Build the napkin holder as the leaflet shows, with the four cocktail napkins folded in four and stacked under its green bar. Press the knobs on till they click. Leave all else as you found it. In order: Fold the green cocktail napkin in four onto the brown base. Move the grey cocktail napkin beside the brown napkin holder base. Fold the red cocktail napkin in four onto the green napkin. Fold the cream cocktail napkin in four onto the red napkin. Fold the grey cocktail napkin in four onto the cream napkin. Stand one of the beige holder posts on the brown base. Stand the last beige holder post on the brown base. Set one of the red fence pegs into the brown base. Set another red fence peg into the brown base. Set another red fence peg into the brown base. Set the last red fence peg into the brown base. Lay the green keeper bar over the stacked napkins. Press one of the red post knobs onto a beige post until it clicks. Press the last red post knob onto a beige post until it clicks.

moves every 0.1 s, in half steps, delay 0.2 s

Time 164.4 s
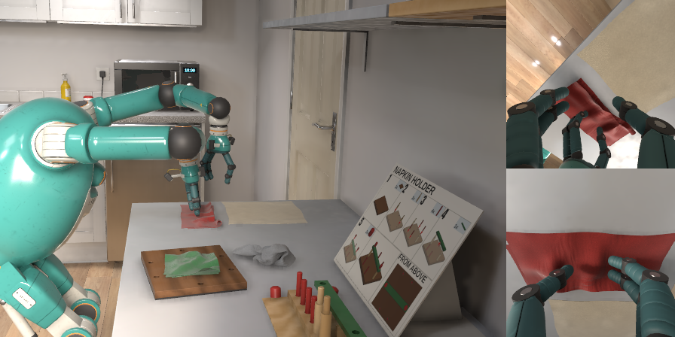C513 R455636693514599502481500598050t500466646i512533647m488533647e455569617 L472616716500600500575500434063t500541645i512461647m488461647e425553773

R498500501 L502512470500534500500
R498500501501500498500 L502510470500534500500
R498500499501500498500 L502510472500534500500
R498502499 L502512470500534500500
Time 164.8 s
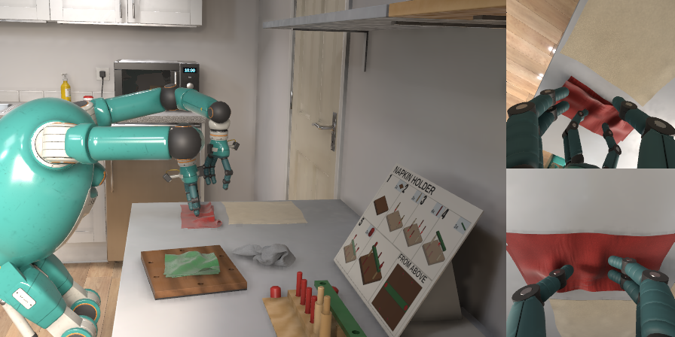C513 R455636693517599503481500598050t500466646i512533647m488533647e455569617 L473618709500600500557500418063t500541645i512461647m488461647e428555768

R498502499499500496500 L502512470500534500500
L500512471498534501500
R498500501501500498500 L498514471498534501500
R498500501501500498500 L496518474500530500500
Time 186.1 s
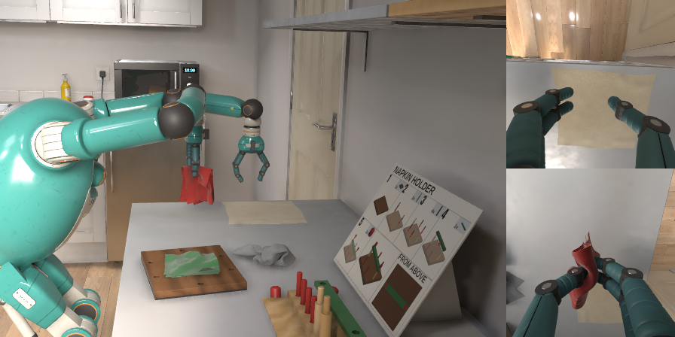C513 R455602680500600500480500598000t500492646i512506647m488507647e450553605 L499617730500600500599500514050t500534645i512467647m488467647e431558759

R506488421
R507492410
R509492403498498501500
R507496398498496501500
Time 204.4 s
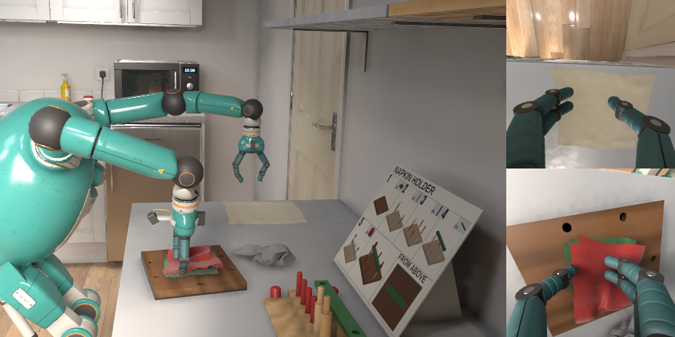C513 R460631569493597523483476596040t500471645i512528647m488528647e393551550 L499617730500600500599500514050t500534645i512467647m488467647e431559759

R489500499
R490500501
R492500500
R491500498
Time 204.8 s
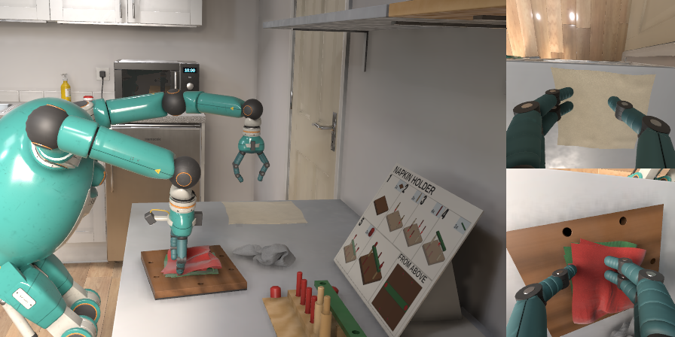C513 R458631568493597523483476596040t500471645i512528647m488528647e391551550 L499617730500600500599500514050t500534645i512467647m488467647e431559759

hold
hold
hold
hold
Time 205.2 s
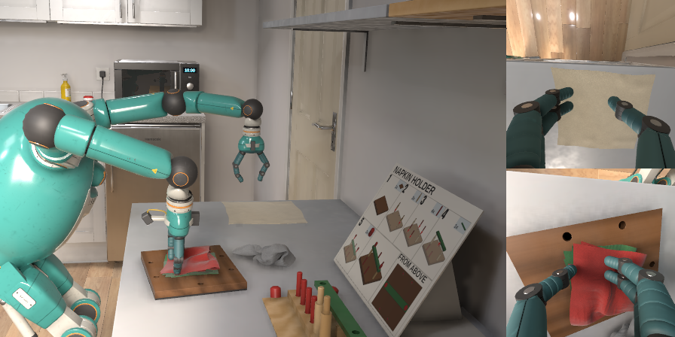C513 R456631568492597523483476596040t500471645i512528647m488528647e390550550 L499617730500600500599500514050t500534645i512467647m488467647e431559759

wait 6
R500492500t500496500i500504500m500504500
R500482500
R501476502
R502476506499498498500
R503472512494490495500
R506468515492482494500
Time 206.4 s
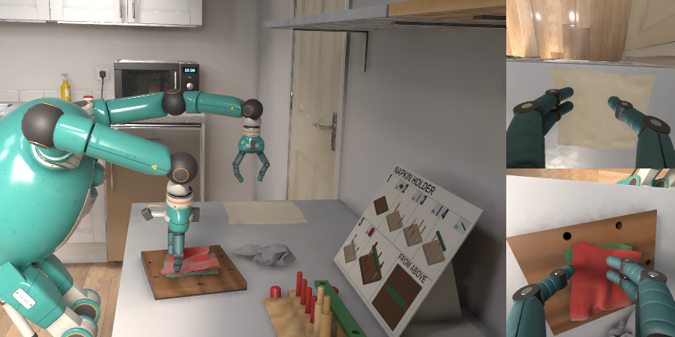C513 R456627569493597523483476596047t500467645i512531647m488531647e389549550 L499617730500600500599500514050t500534645i512467647m488467647e431559759

R508466519490478495500
R509466522489478493500
R511466530489478493500
R513470538489476493500
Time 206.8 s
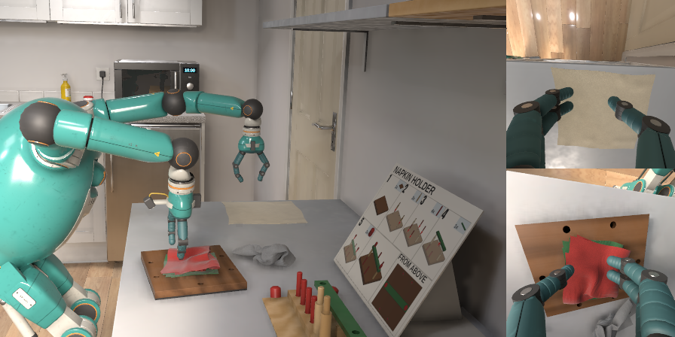C513 R458621572494599516470483594047t500467645i512532647m488532647e388549550 L499617730500600500599500514050t500534645i512467647m488467647e431559759

R520478553492474494500
R526482565495472497500
R531486576497470497500
R533490584497468497500
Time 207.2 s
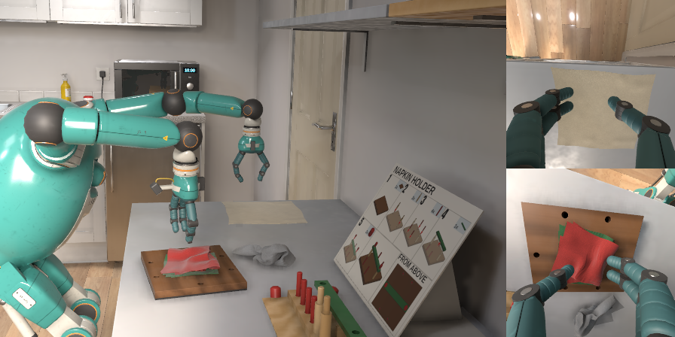C513 R461615579497600509454490588047t500467645i512532647m488532647e391549551 L499617730500600500599500514050t500534645i512467647m488467647e431559759

R534490588497468497500
R536490587497470497500
R536490587497470497500e575514536
R534492586498470499500e575510542
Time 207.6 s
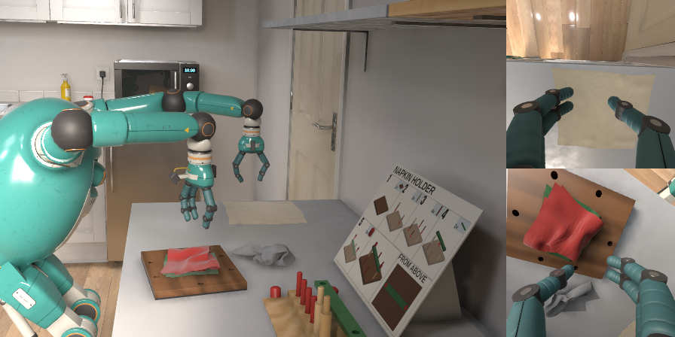C513 R469612599498600505433494574047t500467645i512532647m488532647e409554556 L499617730500600500599500514050t500534645i512467647m488467647e431559759

R534490586497468497500
R534492586497470497500
R534494588497470497500
R536496587497470497500 L502502501
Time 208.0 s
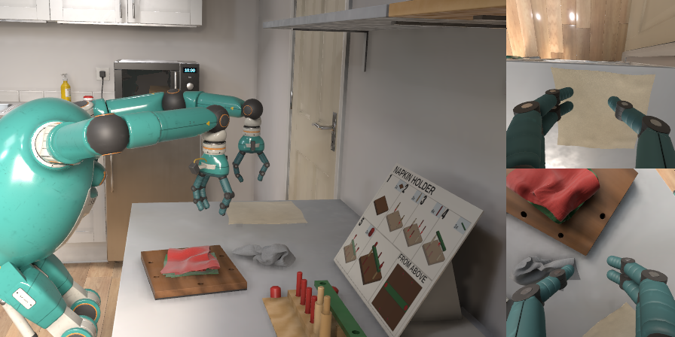C513 R475610615498600503419497559047t500467645i512532647m488532647e421556563 L499617730500600500599500514050t500534645i512467647m488467647e431558759

R540500584498468499500 L505502503
R541506584499470498500e556506571 L505504503
R544510585500470500500 L505506503
R545512583500470500500 L505508503
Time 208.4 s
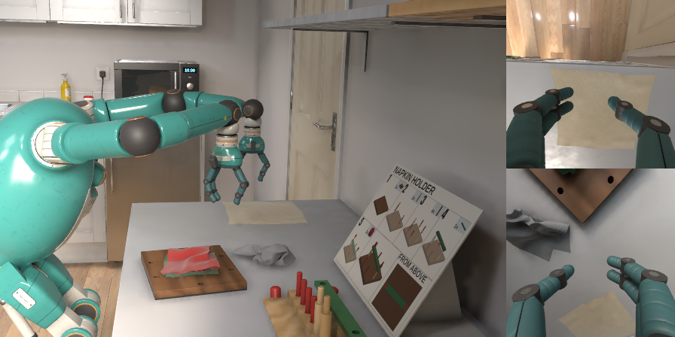C513 R484610636499600500407499536047t500467645i512532647m488532647e439559580 L500618731500600500599500514050t500534645i512467647m488467647e431559758

R545514583500470500500 L505508503
R545516583501470498500 L507508502
R545516583501468498500 L507506502
R545514583499468498500 L507506504
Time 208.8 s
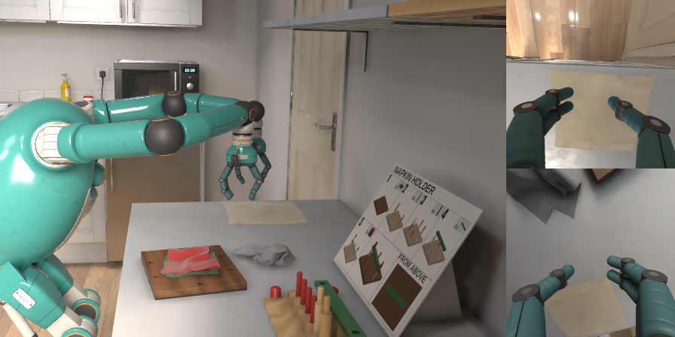C513 R493612652499600500401499517047t500467645i512532647m488532647e447561593 L501619731500600500599500514050t500534645i512467647m488467647e432560758

R542514577499470498500 L507506504
R538516570500472500500 L507508504
R534520557500482500500 L507508502
R526524546 L507510504
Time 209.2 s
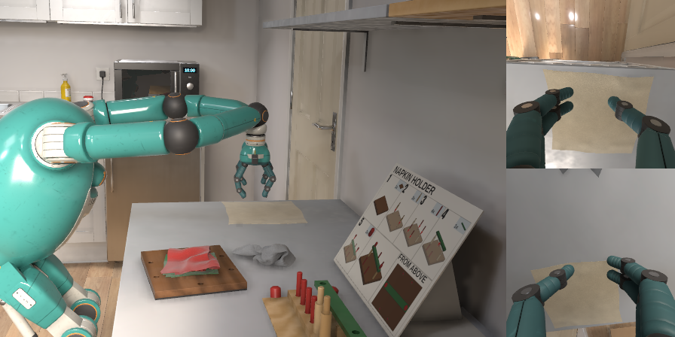C513 R503615670500600500400500493047t500467645i512532647m488532647e454564613 L503621732500600500599500514050t500534645i512467647m488467647e432562756

R521526536 L507512504
R519526528 L509512503
R518526526 L509512503
R516524525 L507510504
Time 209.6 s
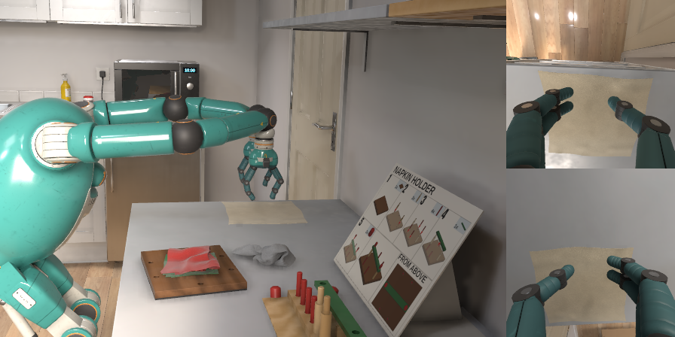C513 R509621681499600500401499485047t500467645i512532647m488532647e455568631 L504623733500600500599500514050t500534645i512467647m488467647e433564752

R508516514 L505506503
hold
R501500498
hold
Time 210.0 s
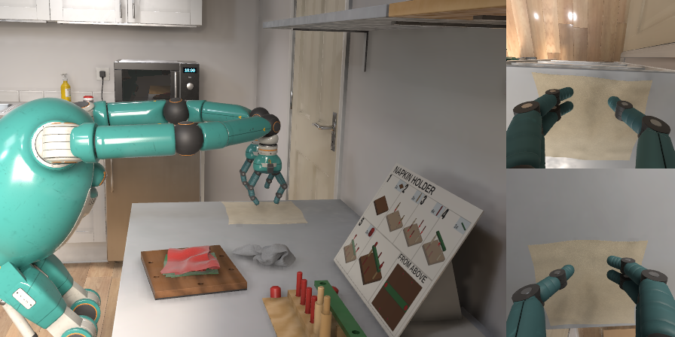C513 R512625685499600500401499485047t500467645i512532647m488532647e454570637 L506625733500600500599500514050t500534645i512467647m488467647e434566751

hold
R502520499 L504518499
R503540495e501514496 L505538496
R504552493 L505548496
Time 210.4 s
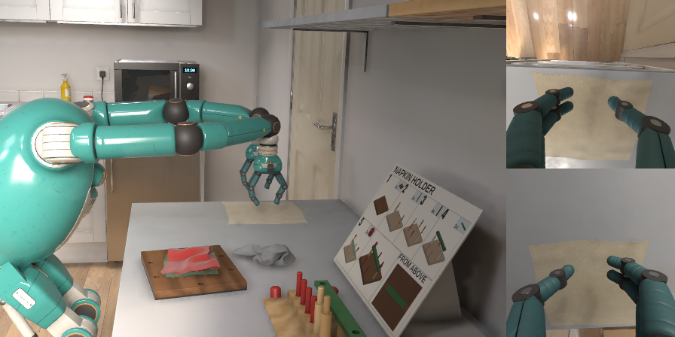C513 R512625685500600500401500485047t500467645i512532647m488532647e454571637 L506625733500600500599500514050t500534645i512467647m488467647e434566750

R504546493 L505544496
R501530498 L504526499
hold
L500500500
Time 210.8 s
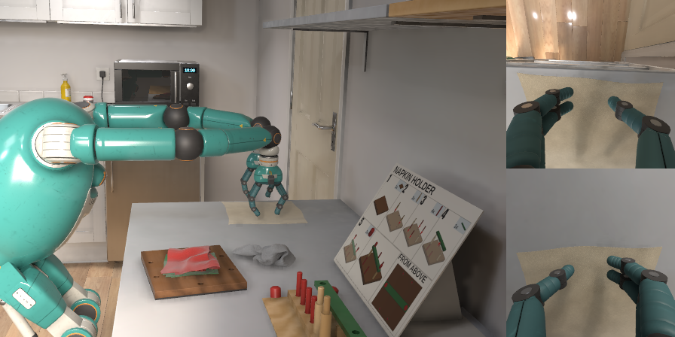C513 R513635683500600500401500486047t500467645i512532647m488532647e455575636 L507634732499600500599501514050t500534645i512467647m488467647e434572747

hold
hold
R500504500 L500504500
R500510500 L500508500
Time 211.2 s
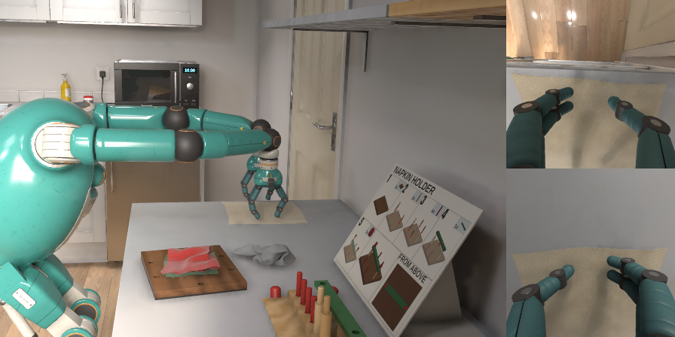C513 R513635684500600500401500486047t500467645i512532647m488532647e455575636 L507635732500600500599500514050t500534645i512467647m488467647e434572747

R500512500 L500512500
R500510500 L500512500
R500508500 L500508500
R500508500 L500506500
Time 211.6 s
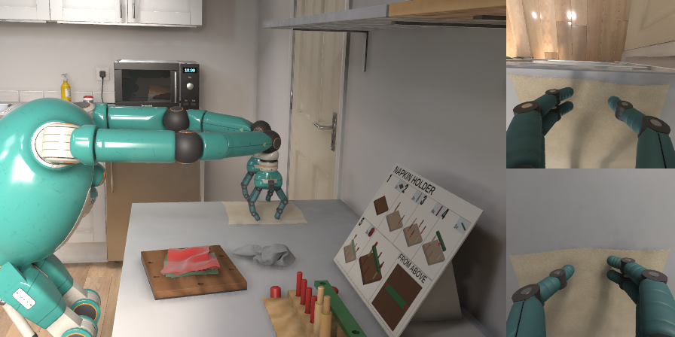C513 R513637683500600500401500486047t500467645i512532647m488532647e455576637 L507637732500600500599500514050t500534645i512467647m488467647e434573746

R500506500 L500506500
R500506500 L500506500
hold
R500506500i500501500
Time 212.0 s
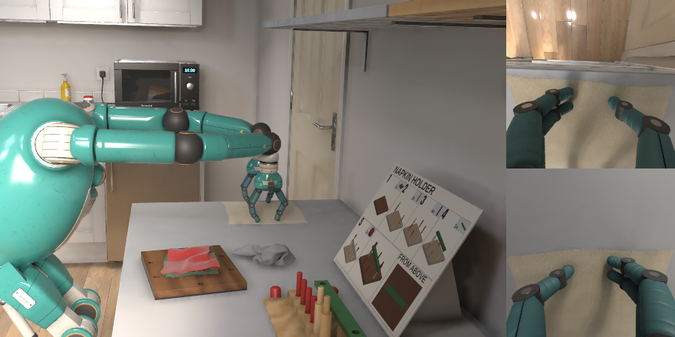C513 R513638684500600500401500486047t500467645i512531646m488532646e454576637 L507638732500600500599500514050t500534645i512467647m488467647e434574746

hold
Rm500501500
Rt500504500i500497500m500497500 Lt500496500i500504500m500504500
Rt500505500i500496500m500496500 L500504500t500495500i500505500m500505500
Rt500505500 L502506499t500495500i500505500m500505500
Rt500505500i500496500m500496500 L502506501499500498500t500495500i500505500m500505500
Rt500505500i500496500m500496500 Lt500495500i500505500m500505500
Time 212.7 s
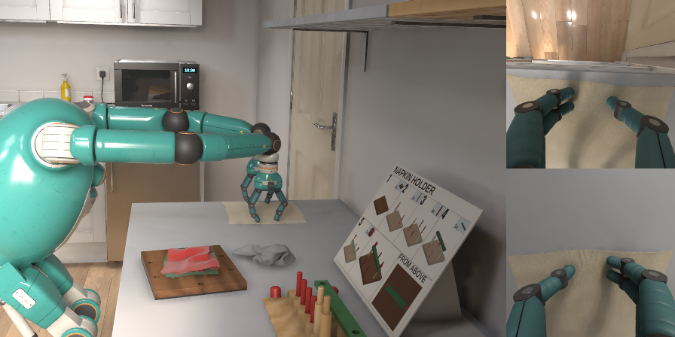C513 R513638684500600500401500485043t500470645i512530646m488530646e454576637 L507638732499600500599501514045t500531645i512470647m488469647e434574746

Rt500505500i500496500m500496500 Lt500495500i500505500m500505500
Rt500505500i500496500m500496500 Lt500495500i500505500m500505500
Rt500505500i500496500m500496500 Lt500495500i500505500m500505500
Rt500505500i500496500m500496500 Lt500495500i500505500m500504500
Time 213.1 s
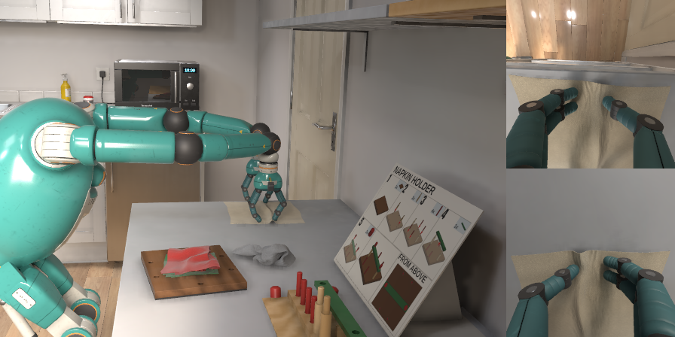C513 R513638684500600500401500486033t500475645i512526646m488526646e454576637 L507638732500600500599500514034t500525645i512474646m488474646e434574747

Rt500505500i500496500m500496500 Lt500495500i500504500m500504500
Rt500505500m500496500 Lt500495500i500504500m500504500
Rt500504500i500496500m500496500 Lt500495500i500504500m500504500
Rt500504500m500496500 Lt500495500i500504500m500504500
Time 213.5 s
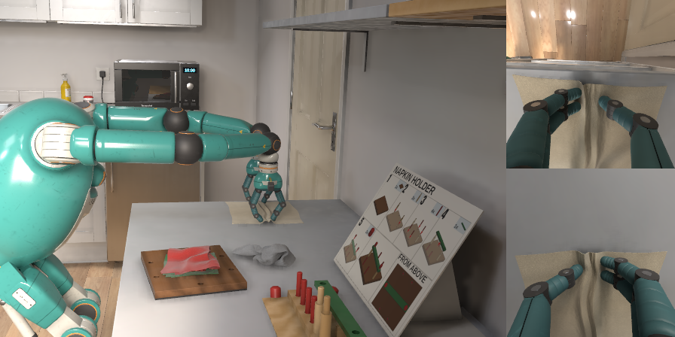C513 R513638684500600500401500486022t500482645i512521646m488521646e455576637 L507638732500600500599500514022t500519645i512480646m488479646e434574747

Rt500504501i500496501m500496501 Lt500495500i500504500m500504500
Rt500504501m500496501 Lt500495500i500504500m500504500
Rt500504500i500496500m500496500 Lt500496500i500504500m500504500
Rt500506500i500495500m500495500 Lt500495500i500504500m500504500
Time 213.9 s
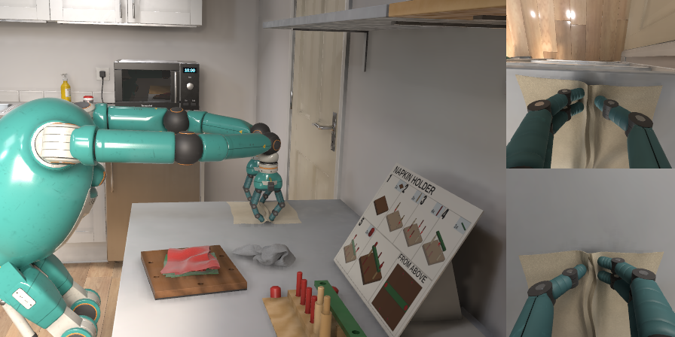C513 R513638684500600500401500486014t500486645i512518646m488517646e455576637 L507638732500600500599500514013t500514645i512484646m488483646e434574747

Rt500506500i500495500m500495500 Li500504500m500504500
Rt500505500i500495500m500495500 Lt500495500i500504500m500504500
Rt500505500i500495500m500494500 Lt500495500i500505500m500504500
Rt500506500i500495500m500494500 Lt500499500i500505500m500505500
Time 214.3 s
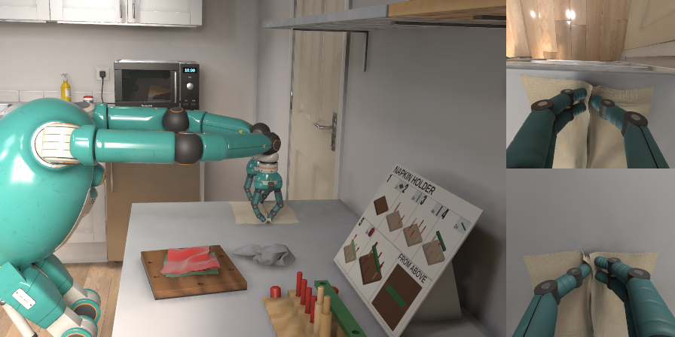C513 R513638684500600500401500486003t500492646i512512647m488512647e455576637 L507638732500600500599500514004t500509646i512487647m488488646e434573747

Rt500501499i500494499m500498499 Lt500500499i500506499
Ri500493499 Li500502499m500507499
Ri500492499 Lm500507499
Rt500504499i500497499m500496499 Lt500496499i500503499m500503499
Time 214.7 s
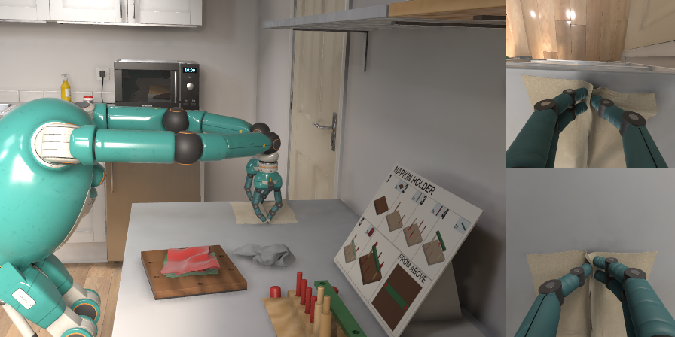C513 R513638684500600500401500486001t500493647i512511648m488512648e454576637 L507638732500600500599500514003t500509646i512489647m488489647e434573747

Rt500510496i500494497m500492497 Lt500491496i500508497m500506497
Rt500516493i500490495m500488496 Lt500485493i500512495m500510495
Rt500517491i500487494m500486494 Lt500483492i500514494m500512494
Lt500486493
